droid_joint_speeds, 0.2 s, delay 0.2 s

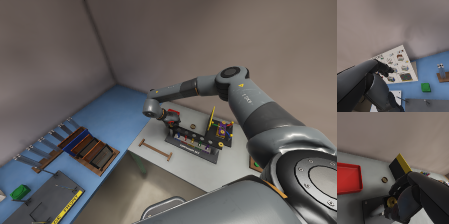R joints 82 40 -99 81 -107 96 -31, 522 -170 144, -2 -5 -100, 1 -100 5, 27, tips 17 22 123, 26 69 124, 6 62 125, -13 40 66. L joints 35 141 -62 111 -92 52 -101, 348 602 357, 0 0 -100, -23 -97 0, 96, tips 17 13 122, 29 -106 123, 6 -107 125, -18 -107 121. Torso joints 728. Base. Head -17 48. Camera 126 -23 721, 64 -20 -74, -30 -95 0

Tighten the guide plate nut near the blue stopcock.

[-0.31, -0.18, 0.37, -0.97, 0.75, 0.32, 1.19, 0.98, 0.009, 0.066, -0.031, -0.001, -0.040, -0.012, 0.000, -0.035, -0.017, 0.000, 0.000, -0.005, 0.00, 0.01, 0.00, 0.01, 0.00, 0.00, 0.01, 0.00, 0.000, 0.000, 0.000, 0.000, 0.000, 0.000, 0.000, 0.000, 0.000, 0.000, 0.000, 0.000, 0.000, 0.000, 0.000, 0.00, 0.00, 0.00]
